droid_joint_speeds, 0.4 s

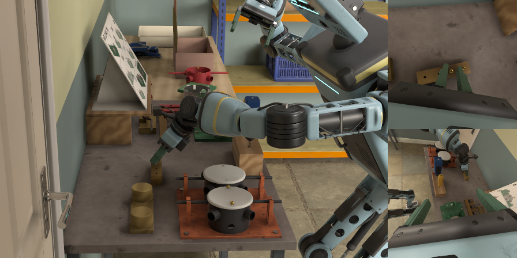R joints 65 80 23 134 -55 85 -24, 324 -281 1171, 46 61 -64, 89 -24 40, 110. L joints 117 10 -96 73 -112 54 38, 672 -38 870, 49 -30 -82, -54 -84 -1, 21. Torso joints 364. Camera 950 1637 1630, -21 -91 -37, -98 22 2

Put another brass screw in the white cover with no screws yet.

[0.00, 0.00, 0.00, 0.00, 0.00, 0.00, 0.00, 0.00, 0.00, 0.00, 0.00, -0.01, 0.00, 0.00, -0.01, 1.00, 0.000]
